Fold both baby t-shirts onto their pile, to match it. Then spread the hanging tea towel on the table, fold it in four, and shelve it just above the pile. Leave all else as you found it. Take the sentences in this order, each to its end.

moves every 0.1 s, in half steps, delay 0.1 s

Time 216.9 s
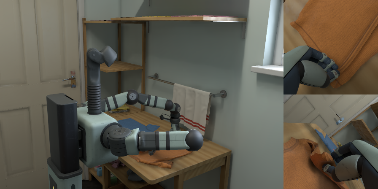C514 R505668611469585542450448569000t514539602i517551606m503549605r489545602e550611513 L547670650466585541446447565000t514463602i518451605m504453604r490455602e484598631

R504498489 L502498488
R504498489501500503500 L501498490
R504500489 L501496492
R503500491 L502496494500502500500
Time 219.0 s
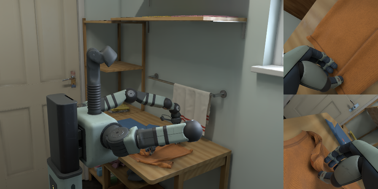C514 R511667602483596524446471579019t512523604i518555605m503555605r489556602e548600510 L552670641479594526441467573018t513476604i517446605m503446605r490445602e481597637

R505480491486502491500e494476504 L498482493489496490500
R506468489486502491500 L498468493489494490500m500498500r500498500
R508460490486502491500 L494462492489496490500t500501500
R510458489487504489500 L492458493489496490500
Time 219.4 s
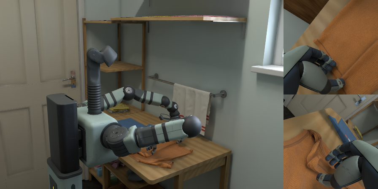C514 R513663600490598515446482582029t512519604i518561605m503561605r489561602e547594510 L553666640485597518437477574029t513481604i517440605m503440605r490439602e478594642

R512462489488504492500 L491460495489494490500
R513466487491504495500 L489464496491492490500
R517470487495506496500 L485468499494492494500e476490526
R520472484497506497500 L480470502495492496500
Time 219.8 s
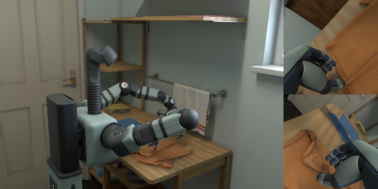C514 R516656597495600507447492584030t512519604i518561605m503561605r489561602e543587509 L552658638491599510432487572030t512482604i517440605m503439605r490439602e472589648

R523472482496506499500 L475470504495492496500
R527472484496506499500 L470470509496490494500
R530474485496506499500 L464470511496490494500
R535476484497506497500 L459470514495490496500
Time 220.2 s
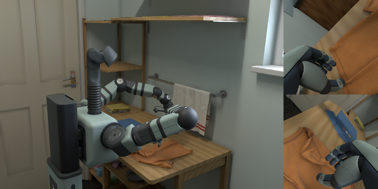C514 R520651594497600505450494587030t512519604i518561605m503561605r489561602e541584504 L548653639494600506428491569030t512482604i517440605m503439605r490439602e464585654

R537476483495506496500 L456472517495490496500
R540476482495506496500 L453474520495492496500
R541478480496506499500 L450474523496492494500
R544478481496506499500 L445474524496490494500
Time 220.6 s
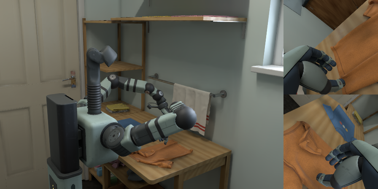C514 R528645590499600502454498589030t512519604i518561605m503561605r489561602e539583500 L540647642497600503423496563030t512482604i517440605m503439605r490439602e453581661

R544480481496506499500 L447476524497490497500
R527488488 L465484516
hold
L498500499500500500500
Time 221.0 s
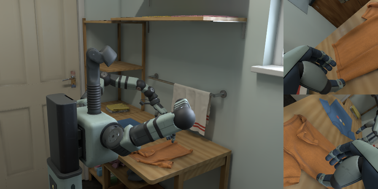C514 R537641587500600500458500591030t512519604i518561605m503561605r489561602e538582497 L530642647500600500419500558030t512482604i517440605m503439605r490439602e441579667

hold
hold
R506500506 L491498489
R518502515i500499500m500499500r500499500 L485498476500498500500m500501500
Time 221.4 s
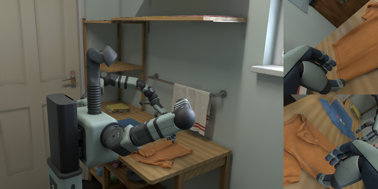C514 R538641586500600500458500591030t512519604i518561605m503561605r489561602e538582497 L529642647500600500419500558030t512482604i517440605m503439605r490439602e441579667

R527506520 L483498469500496500500
R528508522501498498500 L482500466500494500500r500501500
R530508523t501504500 L481502462500494500500e492504506
R530508523t501508499i500497500m500499500r500499500 L480502459500494500500t500499500i500501500e494504504
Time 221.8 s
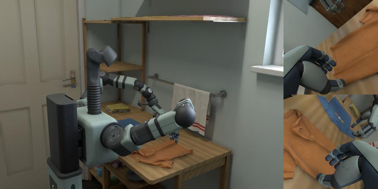C514 R543643590500600500458500591029t512518604i518560605m503560605r489560602e539581502 L526642641500600500417500556029t512482604i517440605m503440605r490439602e439578667

R533510526500498500500t500501500i500501500m500501500 L481504456500494500500
R533510526t500504499i500498500m500498500 L482504454500494500500r500501500
R533512526t500497500i500500501m500499500 L485506451500494500500m500501500
R533512526501498498500i500499500r500499500e511512542 L488506449500492500500t500499500i500501500
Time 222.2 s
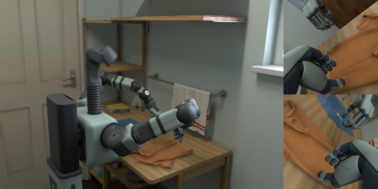C514 R551645596500600500457500590024t513522604i518559605m503560605r489560602e541582510 L523643632500600500415500552028t513481604i517441605m503440605r490440602e438578667

R531514526t500497501e511514542 L490508448500492500500
R529514527t500499501i500499500m500499501r500499500e509512541 L492508449500492500500t500499500m500501500r500501500
R526514524500498500500t500502500i500497500m500499500e507510541 L497510448498492499500
R524514523t500501500i500499500e508514539 L502510450500492500500m500499500
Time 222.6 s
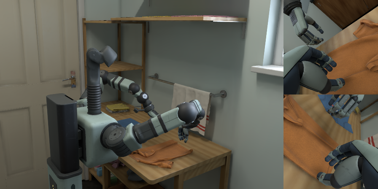C514 R557647601500600500456500590025t513520604i517558605m503559605r489559602e543584518 L521644623500600500412500548027t513480604i517441605m503441605r490441602e440576665

R520516522501498498500 L506512451500494500500m500501500
R519516519501498498500i500501500 L509512450500496500500
R515518518 L511516449501496498500m500501500
R515518518 L513518450501496498500
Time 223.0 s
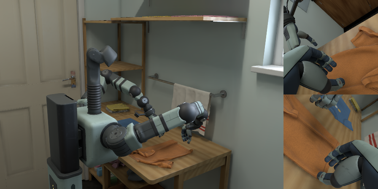C514 R563651606501600500454500589023t513521604i517557605m503558605r489558602e544586525 L522647611500600500410500543026t513480604i517441605m503442605r490441602e447575660

R512518519500498500500 L515520450t500499500i500501500
R512518519 L517520451500496500500
R511518518 L519520450
R507518515501498498500 L519522450500496500500t500499500
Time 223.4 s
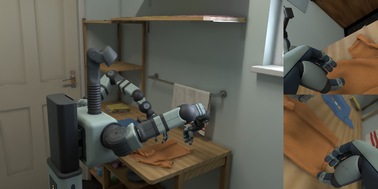C514 R566655611500600500453500588023t513521604i517557605m503558605r489558602e545589531 L526652600500600500409500540025t513480605i517442605m503442605r490441602e456574653

R506516515 L519524451
R504518514 L520522454499498497500e543520468
R502518511 L521522457499498497500e540522469
R502516511m500501500r500499500 L521522458500496500500m500501500r500501500e539520467
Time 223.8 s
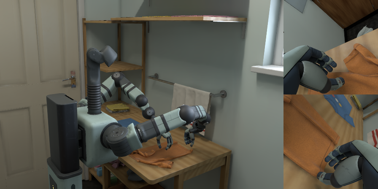C514 R568660614501600500452500588023t513521604i517557605m503558605r489558602e545592536 L531657590500600500408500538024t513479605i517442605m503442605r490441602e465577645

R499514510500498500500m500499500 L519520462
R497512508 L519520464
R496512507m500499500 L517518470501498498500
R496510505 L515516475
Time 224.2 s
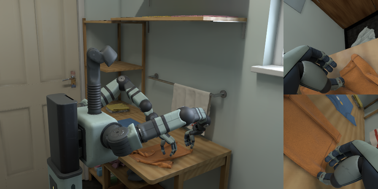C514 R569663616500600500452500587023t513521604i517557605m503558605r489558602e545595539 L535661582500600500407500537024t513479605i517442605m503443605r490442602e473580638

R497506503 L507508486
hold
hold
L497498501
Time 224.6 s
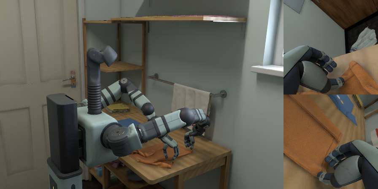C514 R569665617500600500452500588023t513521604i517557605m503557605r489557602e545596539 L538664578500600500407500536024t513479605i517442605m503443605r490442602e476582634

hold
R496502501 L498504499
R496506501 L496508499
R497508501 L496510501
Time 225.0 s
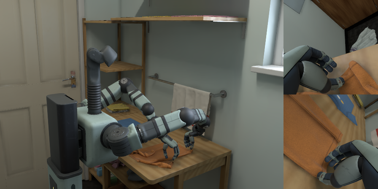C514 R568665617500600500452500587023t513521604i517557605m503557605r489557602e546596539 L538664578500600500407500536024t513479605i517442605m503443605r490442602e476582634

R498510499 L496510501
R497510501 L496510499
R497508501 L496510499
R497508501 L496510499
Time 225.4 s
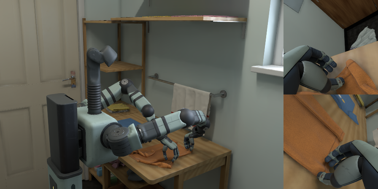C514 R568668617500600500452500588023t513521604i517557605m503557605r489557602e546597540 L537667578500600500407500536024t513479605i517442605m503443605r490442602e476583634

R496508499 L496510499500498500500
R496510499 L496510499
R496510499 L498510499
R497508501 L497510501
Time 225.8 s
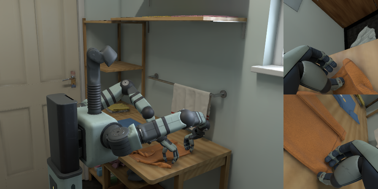C514 R568670617500600500452500588023t513521604i517557605m503557605r489557602e546598540 L537669577500600500406500535024t513479605i517442605m503443605r490442602e477584633

R497508501500498500500 L496510501
R496508501 L496510499
R496508501 L496510499
R497508501 L496510499
